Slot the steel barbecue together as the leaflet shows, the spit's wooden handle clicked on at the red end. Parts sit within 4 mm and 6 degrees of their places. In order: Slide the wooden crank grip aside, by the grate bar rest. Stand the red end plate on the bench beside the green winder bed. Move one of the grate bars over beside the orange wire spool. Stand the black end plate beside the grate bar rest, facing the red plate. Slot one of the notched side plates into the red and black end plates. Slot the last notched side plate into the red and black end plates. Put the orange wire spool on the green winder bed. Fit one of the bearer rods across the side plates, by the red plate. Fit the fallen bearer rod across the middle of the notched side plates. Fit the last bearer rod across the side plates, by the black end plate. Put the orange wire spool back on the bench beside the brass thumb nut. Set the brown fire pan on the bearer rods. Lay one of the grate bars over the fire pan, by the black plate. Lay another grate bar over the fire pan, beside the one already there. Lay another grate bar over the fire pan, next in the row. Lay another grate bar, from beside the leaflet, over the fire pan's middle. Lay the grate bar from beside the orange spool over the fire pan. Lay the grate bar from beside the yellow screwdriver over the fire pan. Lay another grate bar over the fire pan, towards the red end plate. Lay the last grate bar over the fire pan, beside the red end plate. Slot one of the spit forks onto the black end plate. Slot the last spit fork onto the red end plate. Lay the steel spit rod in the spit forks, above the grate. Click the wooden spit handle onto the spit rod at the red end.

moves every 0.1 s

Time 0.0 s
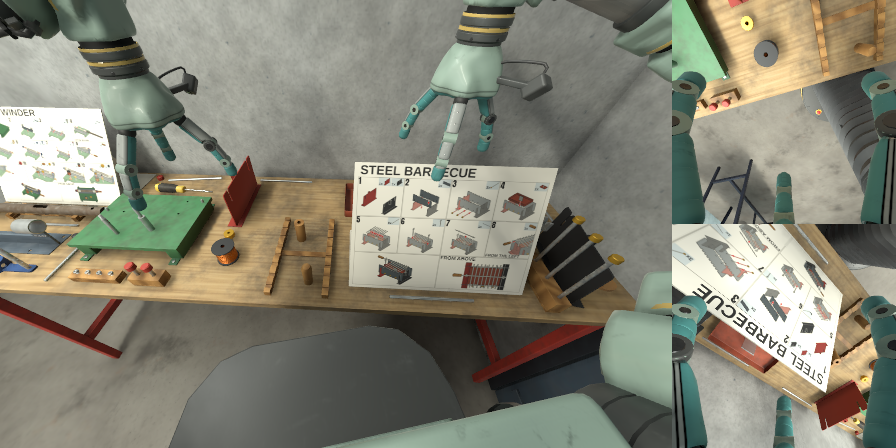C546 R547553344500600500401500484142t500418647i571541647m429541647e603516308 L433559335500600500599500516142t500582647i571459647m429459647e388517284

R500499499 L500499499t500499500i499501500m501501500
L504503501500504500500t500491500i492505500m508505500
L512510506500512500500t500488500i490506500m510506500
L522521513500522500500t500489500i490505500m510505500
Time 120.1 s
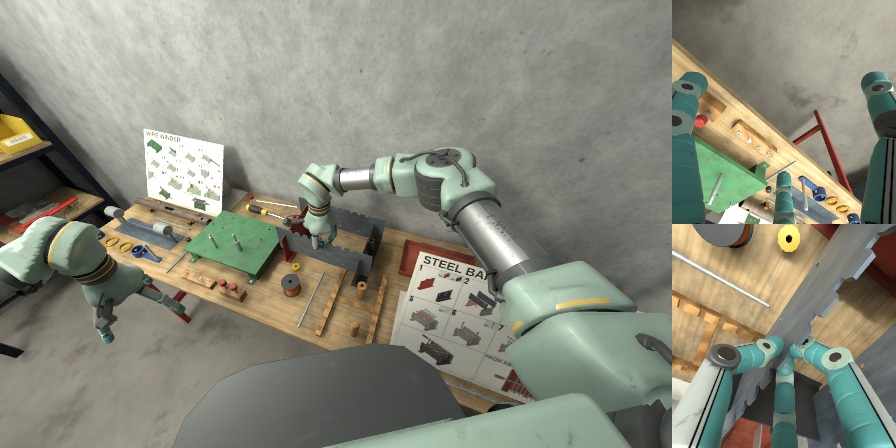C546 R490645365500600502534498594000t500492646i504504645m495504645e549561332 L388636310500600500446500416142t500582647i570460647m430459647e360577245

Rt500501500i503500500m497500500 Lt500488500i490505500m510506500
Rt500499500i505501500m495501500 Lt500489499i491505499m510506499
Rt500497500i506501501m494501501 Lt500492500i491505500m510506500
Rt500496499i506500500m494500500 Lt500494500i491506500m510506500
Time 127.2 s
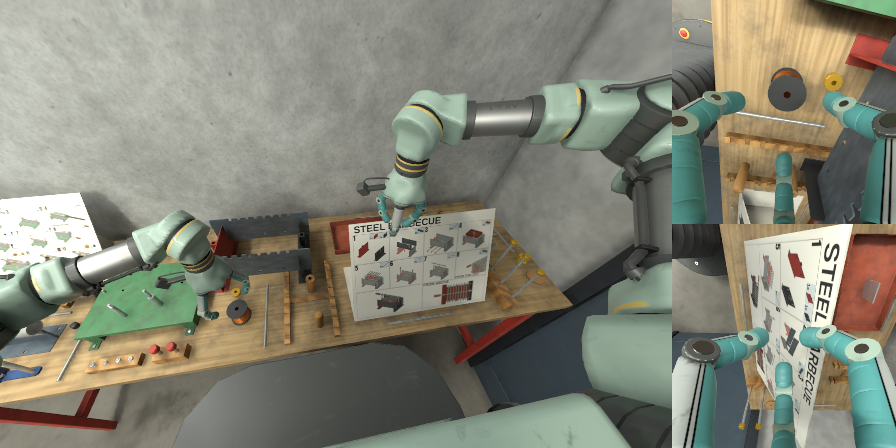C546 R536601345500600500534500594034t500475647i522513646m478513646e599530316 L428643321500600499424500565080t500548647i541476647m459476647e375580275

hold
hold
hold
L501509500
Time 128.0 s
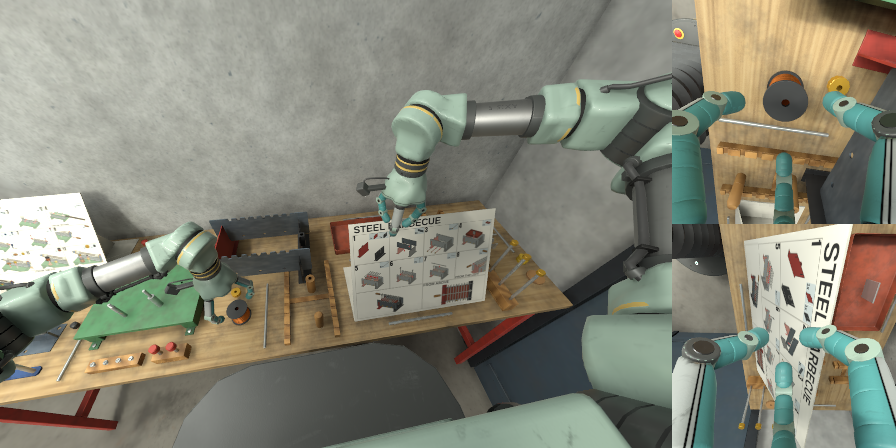C546 R536601345500600500534500594034t500475647i522513646m478513646e599530316 L429653322500600500425500566080t500548647i541476647m459476647e377586275

L500542500
L501531499
L501521499
L500510499
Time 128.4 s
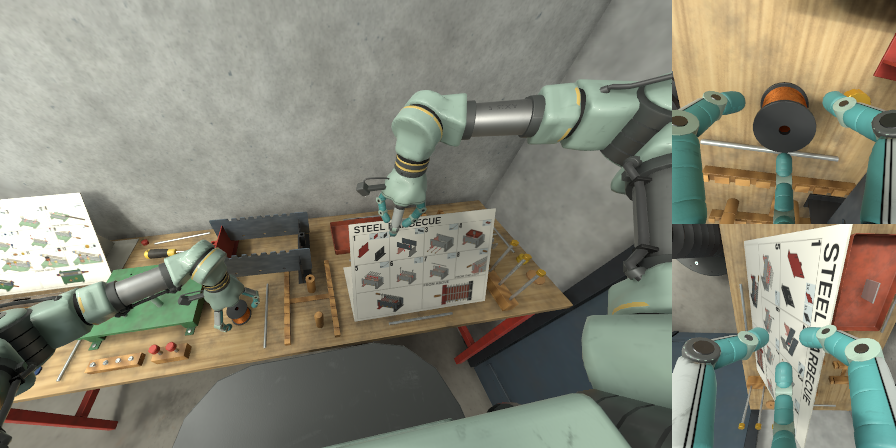C546 R536601345500600500534500594034t500475647i522513646m478513646e599530316 L429666322500600500425500566080t500548647i541476647m459476647e379593273

hold
hold
hold
Lt500496500i496502500m504502500
Lt500495500
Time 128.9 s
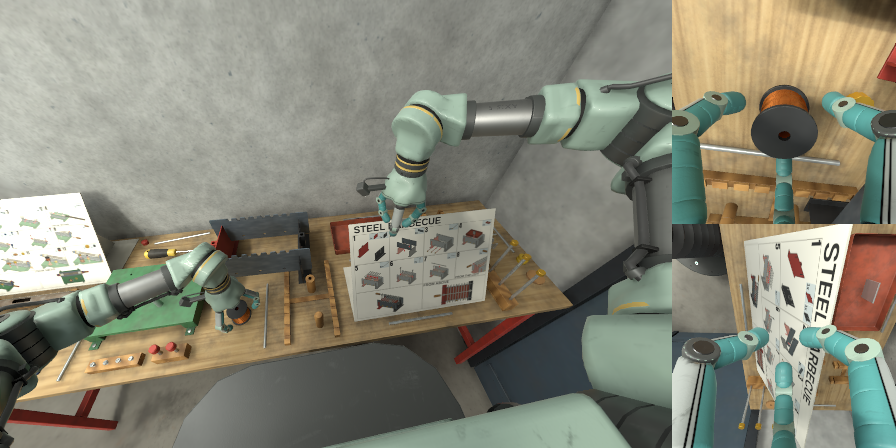C546 R536601345500600500534500594034t500475647i522513646m478513646e599530316 L429667322500600500425500566076t500546647i540477647m460477647e379594273

Lt500495500i496503500m504502500
Lt500495500i496503500m504502500
Lt500494500i496503500m504503500
Lt500494500i495502500m504503500
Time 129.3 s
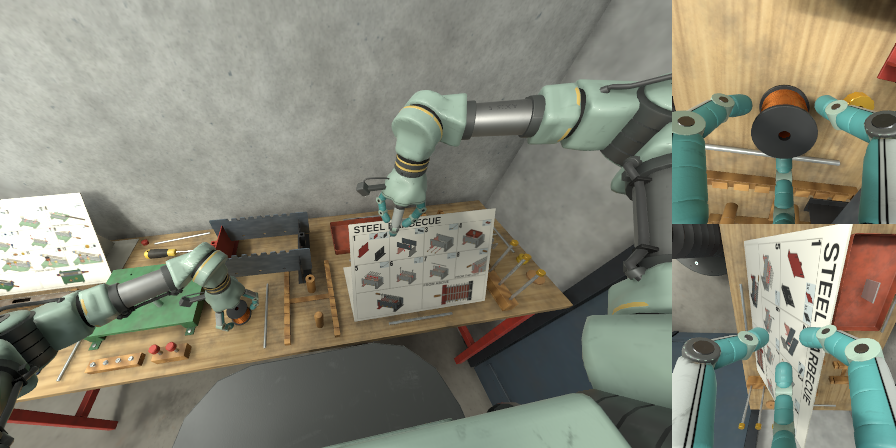C546 R536601345500600500534500594034t500475647i522513646m478513646e599530316 L429667322500600500425500566065t500539647i535480647m465480647e379594273

Lt500494500i495502500m504503500
Lt500494500i495502500m505502500
Lt500494500i495503500m505502500
Lt500494500i495503500m505502500
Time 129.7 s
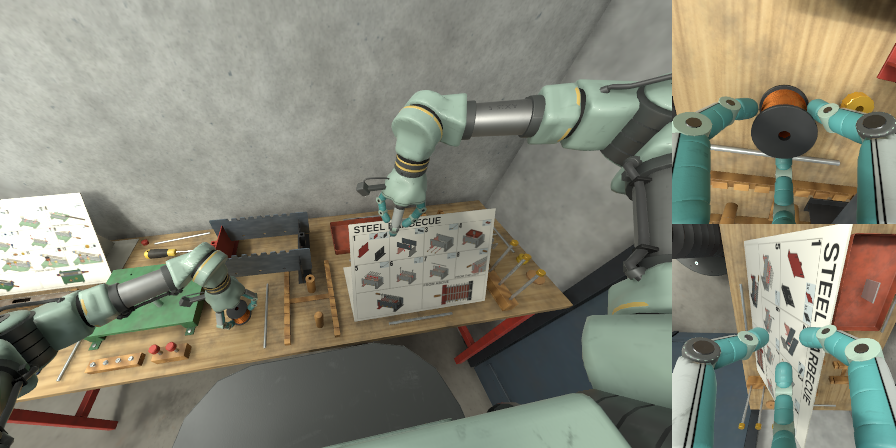C546 R536601345500600500534500594034t500475647i522513646m478513646e599530316 L429667322500600500425500566052t500532647i530483647m470482647e379594273

Lt500494500i495503500m505503500
Lt500494500i495503500m504503500
Lt500499499i495503500m504503500
Lt500494498i494504498m506504498
Lt500484493i483510492m517510492
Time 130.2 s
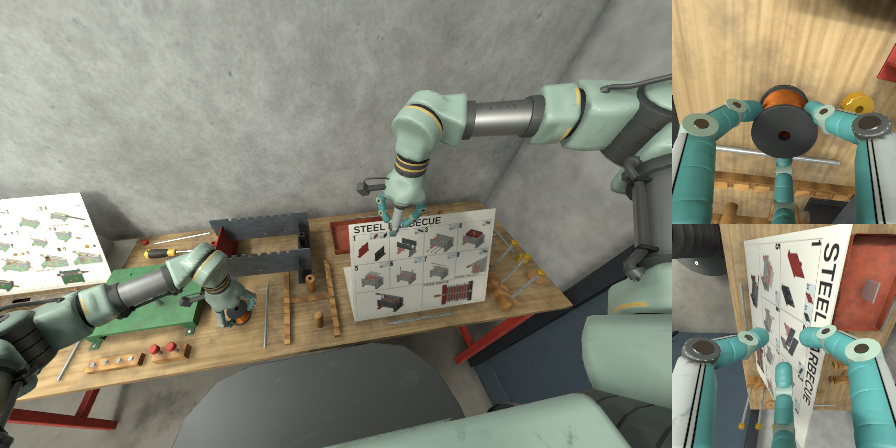C546 R536601345500600500534500594034t500475647i522513646m478513646e599530316 L429667322500600500425500566044t500529647i526485647m473485647e379594273

Lt500476489i473516485m527516485
Lt500474488i471517483m529517483
Li472517484m528517484
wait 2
R511493499501507500500t500499500i501500500 L501495499i473518484
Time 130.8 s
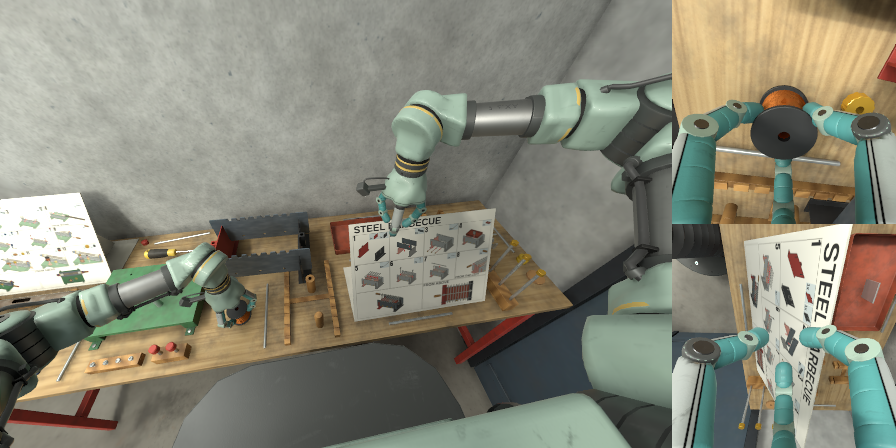C546 R536601345500600500534500594034t500475647i522513646m478513646e599530316 L429667322500600500425500566041t500527646i524485646m475484646e380594273

R523487500501516499500 L501491499
R539478502502527498500 L501484499
R549473503502534497500 L501478499
R555469503502538497500 L500476499
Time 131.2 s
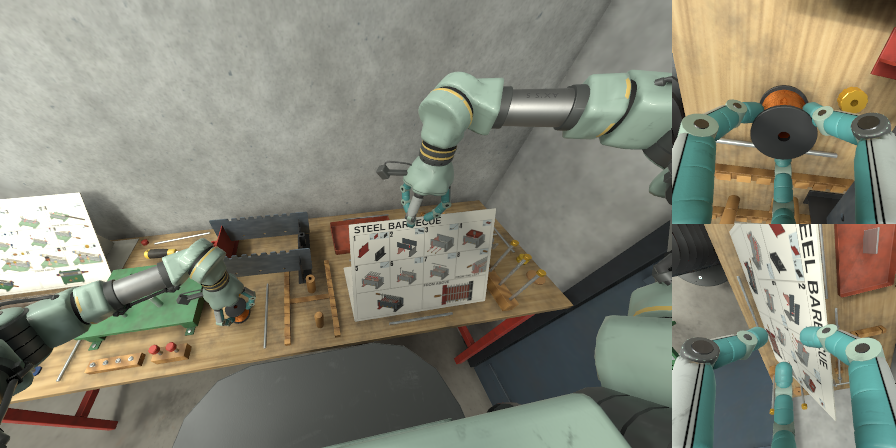C546 R549594346503600502563497578035t500475647i522513646m478513646e607528310 L429663322500600500425500566041t500527646i525485646m475484646e379592273

R556469503502539497500 L500479499
R556469503502540497500 L500487499
R555469504502540496500
R556470504502540496500
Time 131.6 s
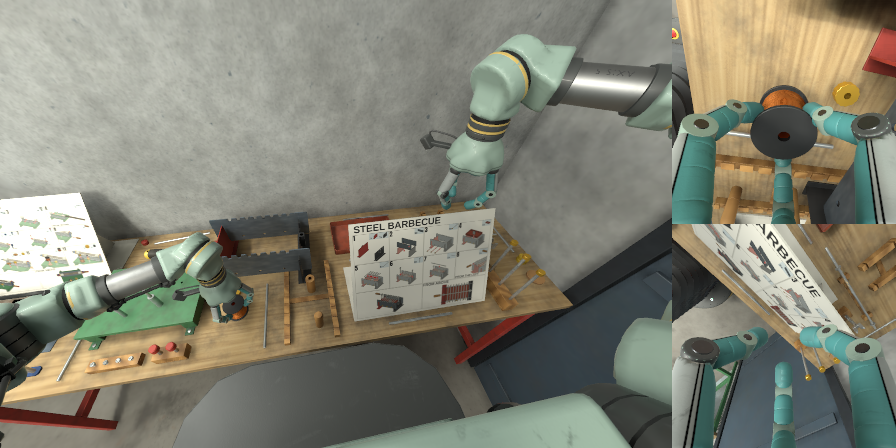C546 R569583347507600501592493539035t500475647i522513646m478513646e616525300 L428659322500600500425500566041t500527646i525485646m475484646e378589274

R555472504502539496500 Lm527519484
R555483505502539496500
R554497506501539496500 L500497499
R551516507500538496500
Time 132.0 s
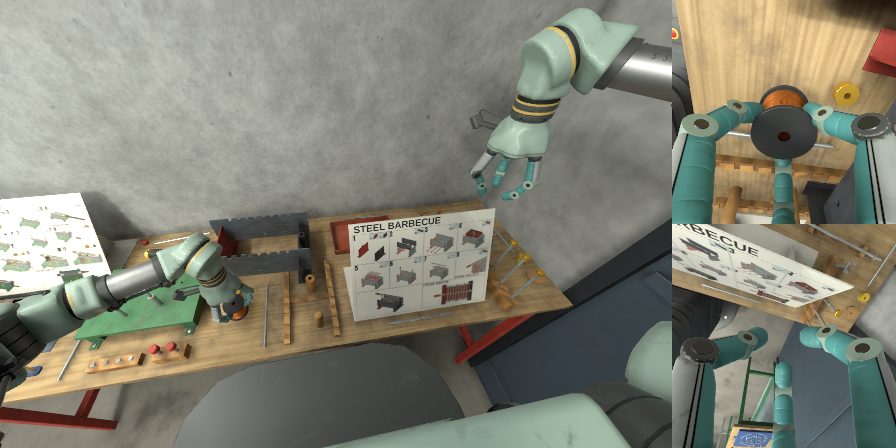C546 R589579350511599498599489492035t500475647i522513646m478513646e622525293 L429659322500600500425500566041t500527646i524485646m475485646e378589274

R548530508499536496500
R545541508499534496500
R544544508499533496500
R543545508499533497500
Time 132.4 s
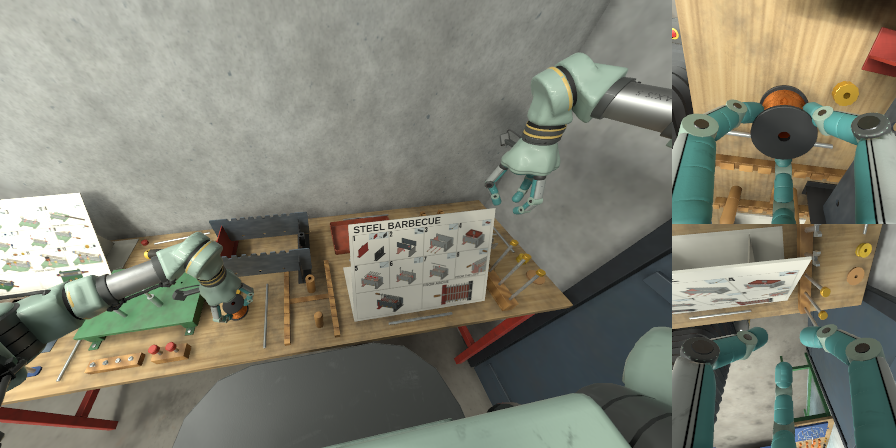C546 R605593353513599491586484452035t500475647i522513646m478513646e625532292 L428659322500600500425500566041t500527646i524485646m475485646e378589274

R543544507499533497500
R543544507499533497500
R542543507499532497500
R536537507499528497500
